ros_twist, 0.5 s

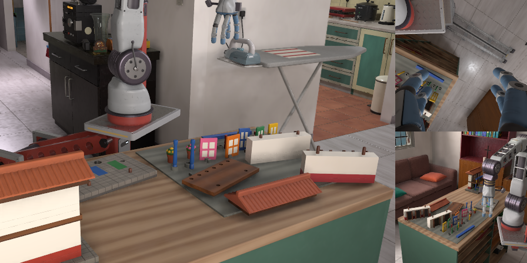R 521 303 321, 0 0 -100, 0 100 0, 119, tips 18 -68 147, 18 67 147, -18 67 147, -18 -67 147. Base. Camera 1217 -1428 603, -39 86 -34, 90 43 5

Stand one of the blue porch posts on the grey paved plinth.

twist: {linear: {x: 0.111, y: -0.114, z: -0.039}, angular: {x: 0.01, y: -0.09, z: 0.00}}
gripper: {position: 0.087}
thumb: {thumb_x: 0.000, thumb_y: 0.021, thumb_z: 0.000}
index: {index_x: 0.000, index_y: -0.035, index_z: 0.001}
middle: {middle_x: 0.000, middle_y: -0.035, middle_z: 0.001}
ring: {ring_x: 0.000, ring_y: 0.034, ring_z: 0.000}
cmd_vel: {linear: {x: 0.000, y: 0.000}, angular: {z: 0.000}}
